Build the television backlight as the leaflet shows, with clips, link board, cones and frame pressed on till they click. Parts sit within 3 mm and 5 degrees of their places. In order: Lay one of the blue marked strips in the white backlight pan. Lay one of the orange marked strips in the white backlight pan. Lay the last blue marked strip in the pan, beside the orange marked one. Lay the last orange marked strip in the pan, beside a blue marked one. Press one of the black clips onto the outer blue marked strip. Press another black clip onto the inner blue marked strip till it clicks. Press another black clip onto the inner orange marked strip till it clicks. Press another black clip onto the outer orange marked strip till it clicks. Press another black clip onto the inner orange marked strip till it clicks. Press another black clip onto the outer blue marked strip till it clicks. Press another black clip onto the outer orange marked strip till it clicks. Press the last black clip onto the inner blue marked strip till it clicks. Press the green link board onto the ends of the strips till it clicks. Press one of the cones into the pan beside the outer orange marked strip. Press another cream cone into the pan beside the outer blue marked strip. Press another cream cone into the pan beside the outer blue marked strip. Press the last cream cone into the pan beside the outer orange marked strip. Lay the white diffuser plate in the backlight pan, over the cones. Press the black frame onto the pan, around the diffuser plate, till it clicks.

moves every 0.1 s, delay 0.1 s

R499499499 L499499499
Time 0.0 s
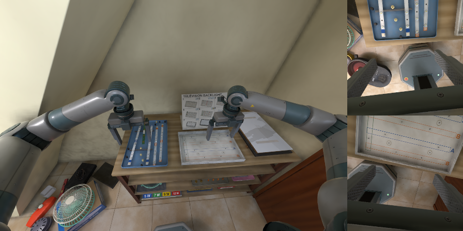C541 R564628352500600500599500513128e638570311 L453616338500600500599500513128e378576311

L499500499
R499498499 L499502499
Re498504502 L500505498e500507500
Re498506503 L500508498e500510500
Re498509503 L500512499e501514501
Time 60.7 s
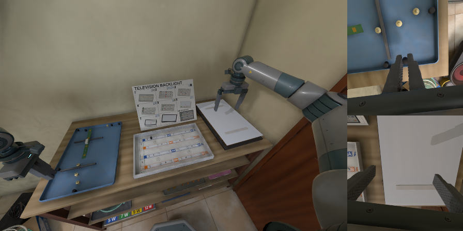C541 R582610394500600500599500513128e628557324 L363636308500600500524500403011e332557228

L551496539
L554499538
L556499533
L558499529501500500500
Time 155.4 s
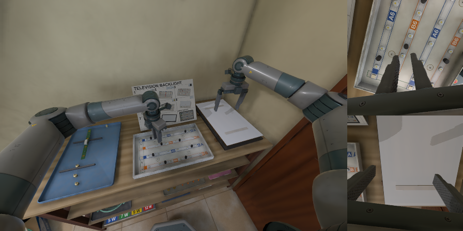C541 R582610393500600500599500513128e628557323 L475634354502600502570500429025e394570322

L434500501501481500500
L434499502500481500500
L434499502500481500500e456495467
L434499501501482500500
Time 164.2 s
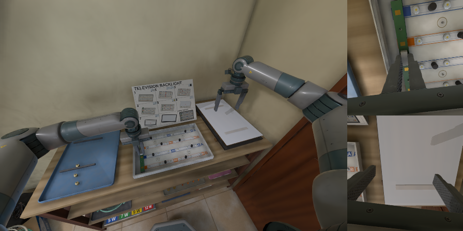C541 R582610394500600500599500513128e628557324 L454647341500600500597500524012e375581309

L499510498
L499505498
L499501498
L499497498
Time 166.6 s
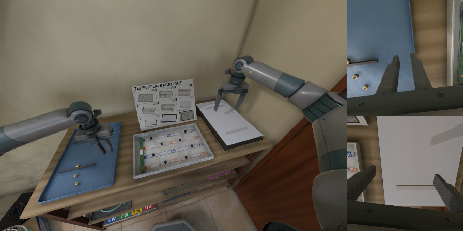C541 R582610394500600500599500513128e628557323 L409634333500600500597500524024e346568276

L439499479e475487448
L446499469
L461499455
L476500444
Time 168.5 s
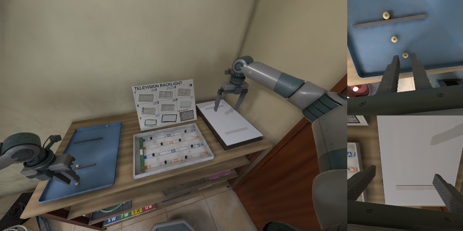C541 R582610394500600500599500513128e628557323 L387641302500600500597500524024e333561237

hold
L500507499
L500515499
L500521499
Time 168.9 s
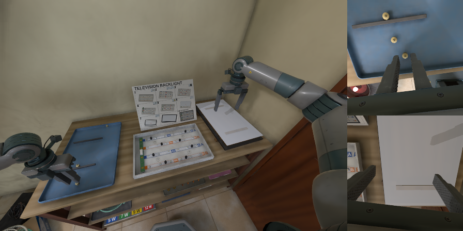C541 R582610394500600500599500513128e628557323 L387642303500600500597500524024e333561238

L500520499
L501514499
hold
hold
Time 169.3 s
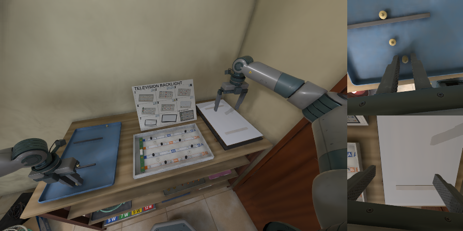C541 R582610394500600500599500513128e628557323 L387649302500600500597500524024e333564238

hold
L500499499500500500475
hold
hold
hold
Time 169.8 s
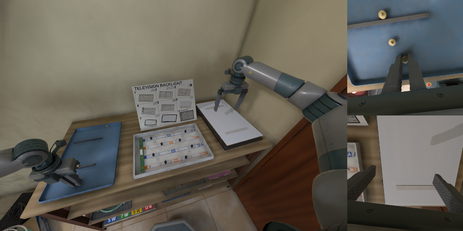C541 R582610394500600500599500513128e628557323 L387649302500600500597500524012e333564238

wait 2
L501484499
L501470502
L500460514
L500462529e502495524
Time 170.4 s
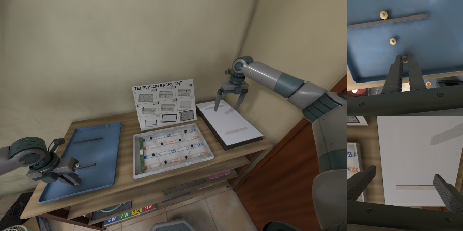C541 R582610394500600500599500513128e628557323 L387645303500600500597500524012e333563238

L500473546e505500539
L501487557
L506496562
L514499560
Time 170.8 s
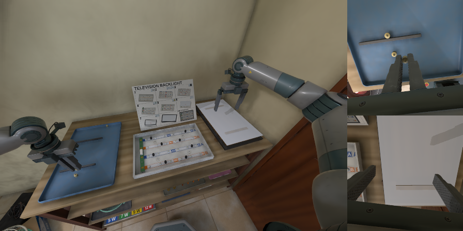C541 R582610394500600500599500513128e628557323 L387634319500600499597500524012e336563254

L529499551
L543499538
L556499522e524508551
L562499508
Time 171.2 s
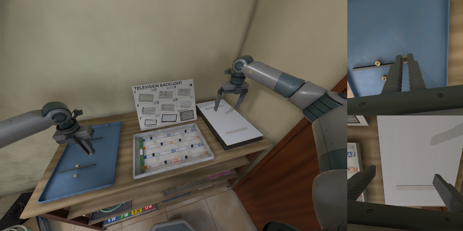C541 R582610394500600500599500513128e628556323 L398634336500600499597500524012e344567273

L565499499
L565499496
L566499495
L565499494
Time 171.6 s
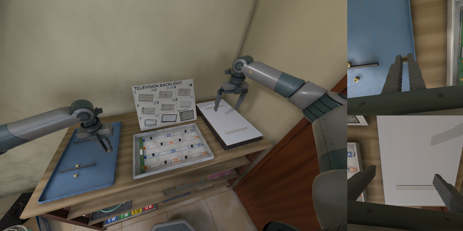C541 R582610394500600500599500513128e628557323 L420634337499600500597501524012e353570288

L565499494e538508544
L565499494e542507544
L565499495e545507543
L565500495e548508541
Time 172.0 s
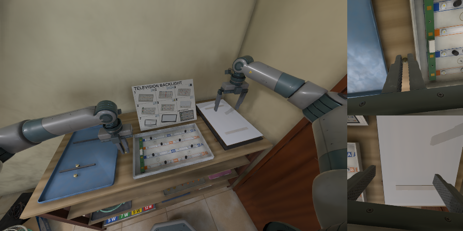C541 R582610394500600500599500513128e628557323 L443634335499600500597501524012e368572304

L565500495
L564500495
L559503494
L551509495
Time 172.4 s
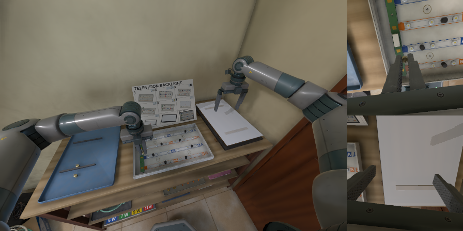C541 R582610393500600500599500513128e628557323 L466635333499600500597501524012e386575317

L535517496
L520521497
L508516498
hold
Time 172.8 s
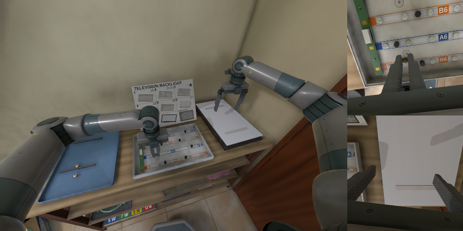C541 R582611393500600500599500513128e628557323 L477640332499600500597501524012e394579320

L500502499
hold
hold
hold
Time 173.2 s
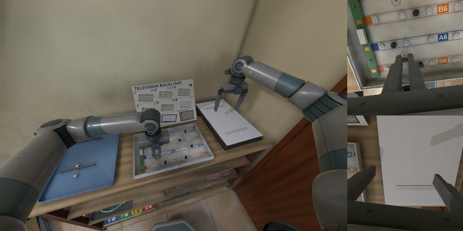C541 R582610393500600500599500513128e628557323 L478642332500600500597500524012e395581320

hold
L498499499
hold
hold
hold
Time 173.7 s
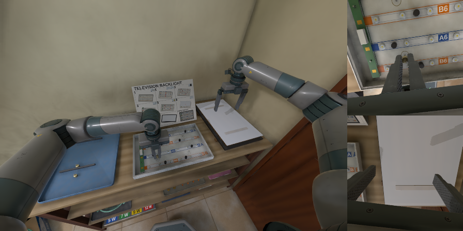C541 R582610393500600500599500513128e628557323 L478642332500600500597500524012e395581320

L499506498
L499512498
L499516498
L499516499
L499515499
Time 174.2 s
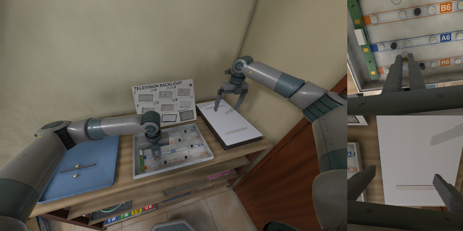C541 R582610393500600500599500513128e628557323 L478646332499600500597501524012e395584319

L499513499
L499512499
L499514499
hold
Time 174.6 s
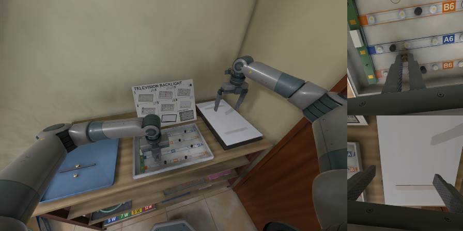C541 R582610394500600500599500513128e628557323 L478649332500600500597500524012e394585319

hold
L499510499
L499506498
L499501498
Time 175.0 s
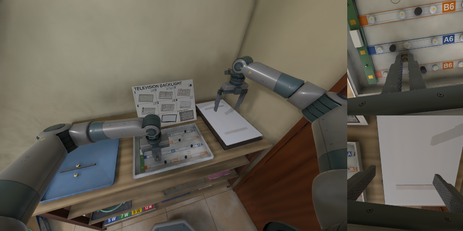C541 R582611394500600500599500513128e628557324 L478649333500600500597500524012e395585319

L499497498
hold
hold
hold
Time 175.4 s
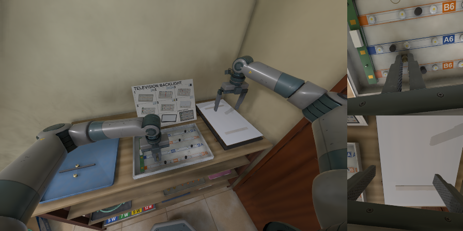C541 R582610393500600500599500513128e628556323 L478648332500600500597500524012e394585318

hold
hold
L499496499500500500510
Le499494502
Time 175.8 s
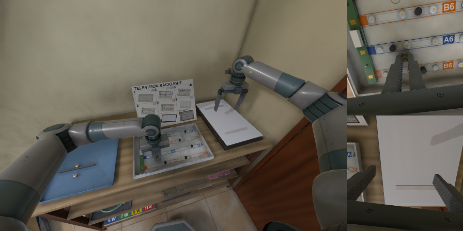C541 R582610393500600500599500513128e628556323 L478649332500600500597500524012e394585318

L499497499
hold
L499498499
L499484499
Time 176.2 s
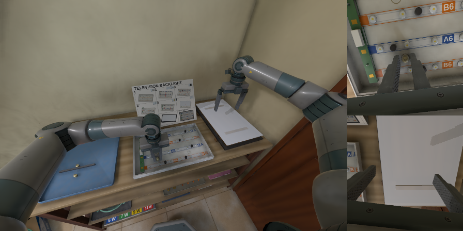C541 R582610393500600500599500513128e628557323 L478648332500600500597500524022e394583319

L496470499
L481463500
L464466501
L446478501
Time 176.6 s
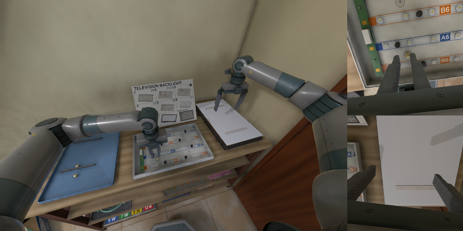C541 R582610393500600500599500513128e628556323 L475638332500600500597500524022e392579319

L437489502
L433497501
L432499502
L432499502
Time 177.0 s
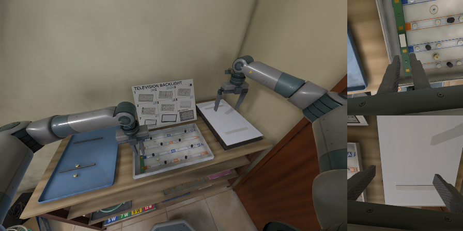C541 R582610393500600500599500513128e628557323 L450634334500600500597500524022e370574306

L432499502
L432499502e458489455
L432499502e462488455
L432499502e466487456
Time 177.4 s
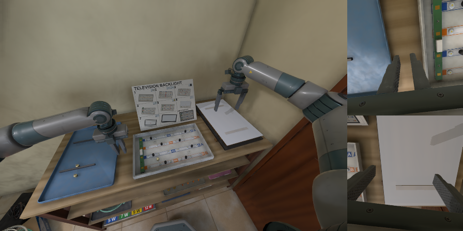C541 R582610394500600500599500513128e628557323 L427634335500600500597500524022e354570290

L432500502
L432500502
L432499501
L433499496
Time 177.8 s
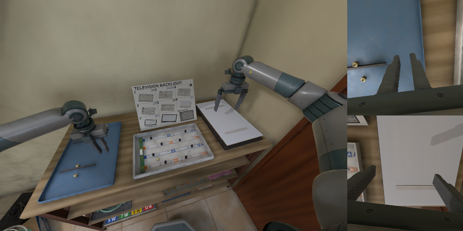C541 R582610394500600500599500513128e628557323 L406634336500600500597500524022e346567278

L436499487
L449499470
L462500454
L477501443
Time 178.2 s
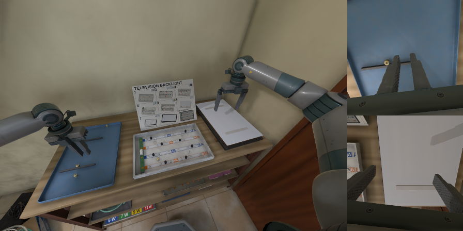C541 R582610394500600500599500513128e628557323 L383634328500600500597500524022e337564256

L487505443
L495513457
L498519474
L499516488
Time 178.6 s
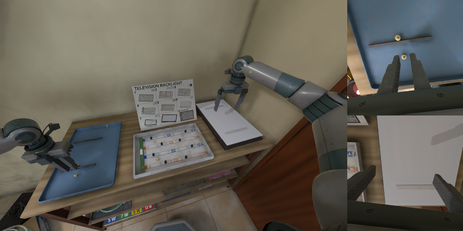C541 R582610394500600500599500513128e628557324 L380637313500600501597500524022e334561243

L500509495
hold
hold
hold
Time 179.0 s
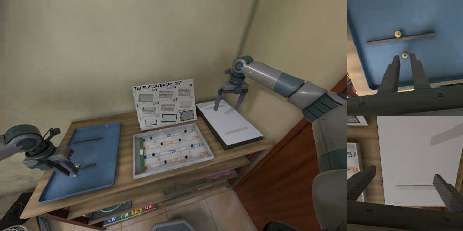C541 R582610394500600500599500513128e628557323 L380641311500600500597500524022e333562240

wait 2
L501499500
L501499501
hold
L501499500
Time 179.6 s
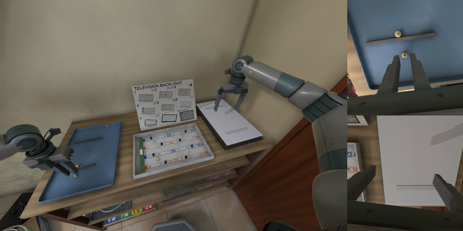C541 R582610394500600500599500513128e628557323 L380641311500600500597500524022e333562241

hold
hold
L500507499
L499515498
L499520498
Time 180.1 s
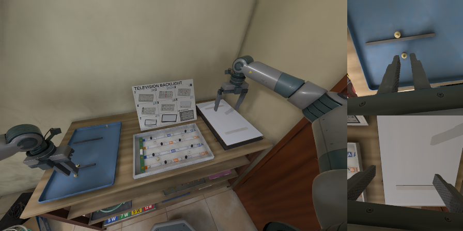C541 R582610394500600500599500513128e628557323 L380641312500600500597500524022e333562241

L499520499
L500513499
hold
L500501499
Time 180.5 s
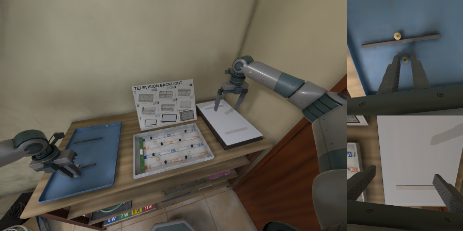C541 R582610394500600500599500513128e628557323 L379648311500600500597500524022e334564241

hold
L500499499500500500477
hold
hold
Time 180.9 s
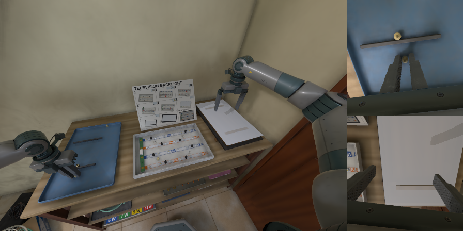C541 R582610394500600500599500513128e628557323 L379649311500600500597500524013e334564241

hold
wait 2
L500485500e499492501
L501470502e499489502
L504460514
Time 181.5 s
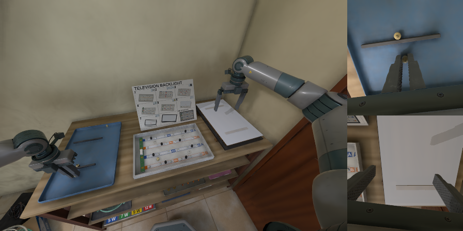C541 R582610394500600500599500513128e628557323 L379646311500600500597500524012e334564241

L509462528
L516474543
L524487551
L536496548
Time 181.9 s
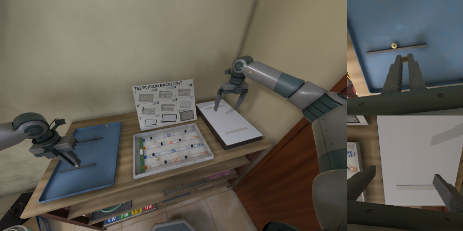C541 R582610394500600500599500513128e628557323 L384635324500600499597500524012e336563254

L547498540
L556499530
L560499525e527508556
L562499522
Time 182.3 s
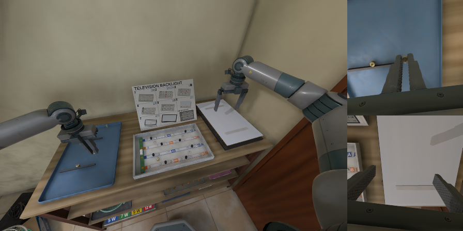C541 R582610394500600500599500513128e628557323 L402634337500600500597500524012e344567274

L562499521
L562499521
L562499521
L562499521
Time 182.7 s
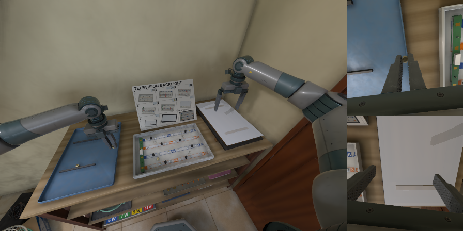C541 R582610394500600500599500513128e628557323 L421634343499600500597501524012e353569288

L562499521
L562499521e546504544
L561499521e549502542
L561499521e551502539
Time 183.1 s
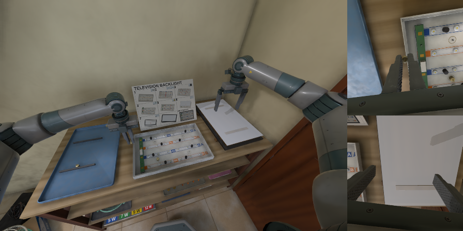C541 R582610393500600500599500513128e628556323 L446634352500600500597501524012e373571309

L560500520e553503536
L556503519
L549508517
L534516512
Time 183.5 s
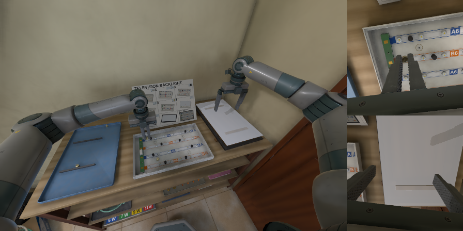C541 R582610393500600500599500513128e628557323 L466636359499600499597501524012e391573320

L519521506
L507517501
hold
hold
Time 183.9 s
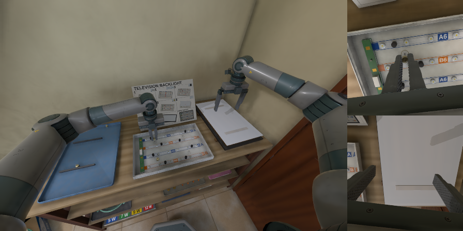C541 R582610393500600500599500513128e628557323 L471642361500600500597500524012e396576321

hold
hold
hold
hold
L498499499
